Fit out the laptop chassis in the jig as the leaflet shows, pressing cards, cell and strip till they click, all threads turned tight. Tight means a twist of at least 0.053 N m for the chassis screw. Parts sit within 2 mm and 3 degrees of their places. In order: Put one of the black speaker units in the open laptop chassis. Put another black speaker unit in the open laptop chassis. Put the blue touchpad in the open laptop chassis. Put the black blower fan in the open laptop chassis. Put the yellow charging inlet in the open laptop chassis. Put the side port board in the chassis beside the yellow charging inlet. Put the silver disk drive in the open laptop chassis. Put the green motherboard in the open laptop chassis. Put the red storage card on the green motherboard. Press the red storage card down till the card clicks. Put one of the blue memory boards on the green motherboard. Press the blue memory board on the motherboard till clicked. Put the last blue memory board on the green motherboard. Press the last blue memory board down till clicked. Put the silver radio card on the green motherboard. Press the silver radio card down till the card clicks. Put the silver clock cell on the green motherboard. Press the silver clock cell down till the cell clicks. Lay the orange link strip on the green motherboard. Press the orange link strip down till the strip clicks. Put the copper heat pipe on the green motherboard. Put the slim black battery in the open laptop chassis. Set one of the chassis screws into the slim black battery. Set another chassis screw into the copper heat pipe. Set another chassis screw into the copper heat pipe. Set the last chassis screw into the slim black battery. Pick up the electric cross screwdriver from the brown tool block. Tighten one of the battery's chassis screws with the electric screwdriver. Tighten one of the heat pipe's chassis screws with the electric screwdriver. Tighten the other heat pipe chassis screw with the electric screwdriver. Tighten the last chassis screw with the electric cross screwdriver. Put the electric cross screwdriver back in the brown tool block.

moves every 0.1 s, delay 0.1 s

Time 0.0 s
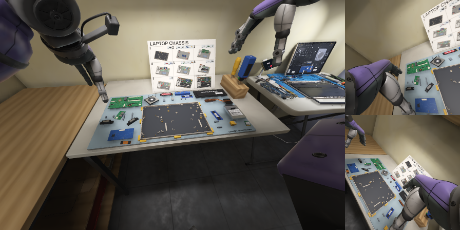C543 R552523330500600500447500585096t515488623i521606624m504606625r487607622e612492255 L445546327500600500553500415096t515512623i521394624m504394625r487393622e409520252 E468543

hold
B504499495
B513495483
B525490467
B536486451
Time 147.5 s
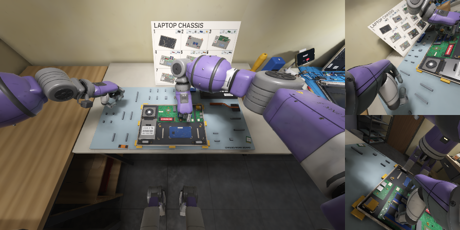C560 R516624322506600504503504400014t517527607i518567607m506545565r490543557e560556299 L436607329500600500450500414005t518468606i518438608m507457574r490460566e377537254 E500560

hold
R500503499
R500503499
R500503500
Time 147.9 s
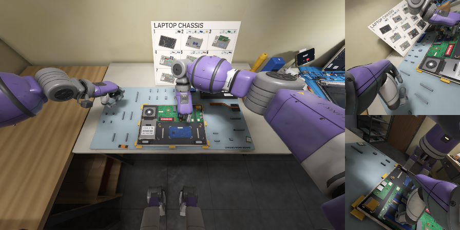C560 R516625322506600505503505400014t517527607i518567607m506545565r490543557e561557298 L436607329500600500450500414005t518468606i518438608m507457574r490460566e377537254 E500560

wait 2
Rt499504499i500497499
Rt500501500i500499500
Rt500499500i500501500
Rt500498500
Rt500497500i500503500
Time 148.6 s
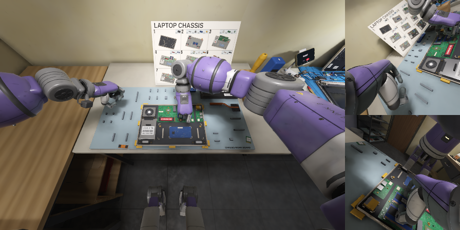C560 R516625322506600505503505400015t517526607i517567607m506545565r490543557e560557298 L436607329500600500450500414005t518468606i518438608m507457574r490460566e377537254 E500560

Rm500499503r500499503
Rm500499505r500498505
Rt500499500
hold
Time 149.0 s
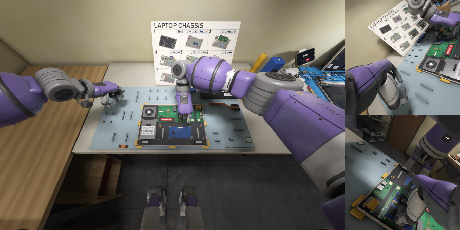C560 R516625322506600505503505400018t517524607i517570607m506544568r490541561e560557298 L436607329500600500450500414005t518468606i518438608m507457574r490460566e377537254 E500560

hold
R500499500
R500496500
R500494500m500500501r500500501
Rm500500503r500500502
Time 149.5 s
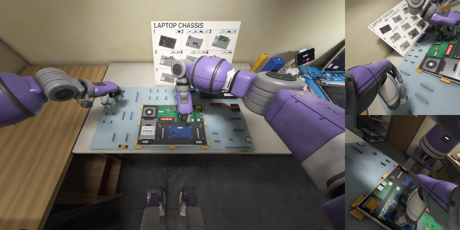C560 R516624322506600505503505400019t517523607i517570607m506544570r490541562e561557298 L436607329500600500450500414005t518468606i518438608m507457574r490460566e377537254 E500560

R500498500m500500503r500500503
Rm500500503
hold
Rt500503500i500498501r500499501
R499500500499500501500t500505500i500495501m500500501
R498500499499500502500i500495500
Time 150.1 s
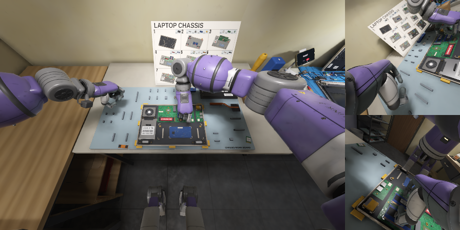C560 R516623322506600505503505400018t517524607i517570608m506544574r490541565e561556299 L436607329500600500450500414005t518468606i518438608m507457574r490460566e377537254 E500560

R496500499498500502500i500494500
R496500499498500502500t500502500i500494500
R496500499498500502500
R497500499498500502500t500502500i501494500
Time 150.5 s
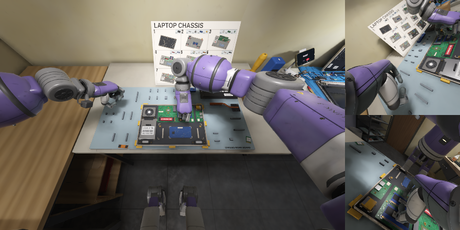C560 R515623322503600503503503400010t517529607i518563608m506544574r490540566e560557299 L436607329500600500450500414005t518468606i518438608m507457574r490460566e377537254 E500560

R497500499498500502500t501503500i501495500
R497501499t500503500
R498502500t500504500
R499504500t500504499i500499499
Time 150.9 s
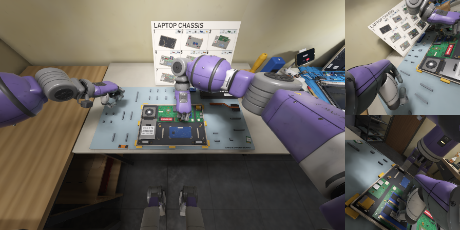C560 R514623321500600500503500400004t518532607i519557609m506544574r490540566e559557298 L436607329500600500450500414005t518468606i518438608m507457574r490460566e377537254 E500560

R500505500t500504499
R500505500t500502500
R500506501t500502498i500496498m500500499r500500499
R500507501500500501500t501508495i502490495m500500497r500500497
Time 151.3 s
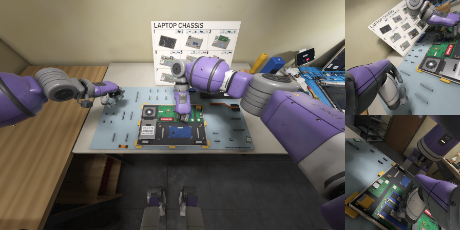C560 R513625321500600500503500400000t518536606i519556607m506544574r490540566e559558298 L436607329500600500450500414005t518468606i518438608m507457574r490460566e377537254 E500560

R501509500t502513492i503486492
R501510501t502513494m500500497r500500497
R501510501t501509496i501492497m500500497r500500497
R501510500t501507498i501493499m500500497
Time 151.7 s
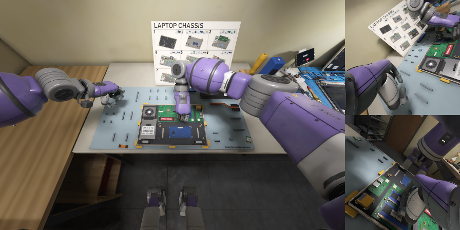C560 R513626322499600500503500400000t518540602i520551603m506544571r490540563e558559298 L437607329500600500450500414005t518468606i518438608m507457574r490460566e377537254 E500560

Rt501506498i501494499m500500497r500500497
Rt501505499i501495500m500500497r500501497
Ri501496500m500500497
R502510501t501504500i500497501m500500497r500501498
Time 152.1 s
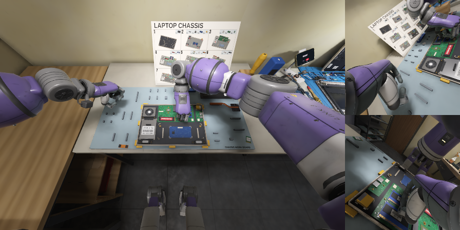C560 R513626322499600500503500400000t518540602i521551603m506544567r490540559e558559298 L436607329500600500450500414005t518468606i518438608m507457574r490460566e377538254 E500560

R502509501t500503500r500501498
R503499501t500500502i499500502m500500501r500500501
R506489500t500493503i498508504m500500506r500499505
R519482494500501500500t500490504i498514504m500500509
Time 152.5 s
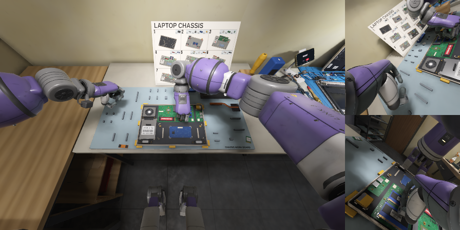C560 R513625322500600500503500400000t518540603i521551604m506544565r490541557e558559298 L437607329500600500450500414005t518468606i518438608m507457574r490460566e377538254 E500560

R533480486500503499500t500490504i498513503m500500507r500499506e543490493
R544487481500505499500t499493502i498508501m500500504r500500505e551491487
R546494480499506499500e549494482
R547498479499507498500t499499499e546496479
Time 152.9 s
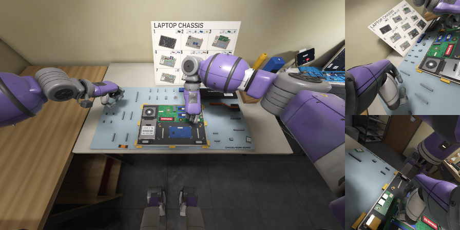C560 R525619317501600501499501400010t518529607i518565608m506544574r490540565e574555295 L437607329500600500450500414005t518468606i518438608m507457574r490460566e377537254 E500560

R545499480499507498500t500500499
R545499481499508498500
R544499481499509498500
R545499481499509497500
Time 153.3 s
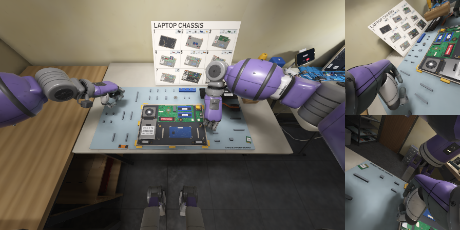C560 R544618308503600500489501401011t517528606i517566608m506544574r490540566e592553285 L437607329500600500450500414005t518468606i518438608m507457574r490460566e377537254 E500560

R544499481499508497500
R546499480499508497500
R547499480499507498500e529485469
R547500480499506499500e525484470
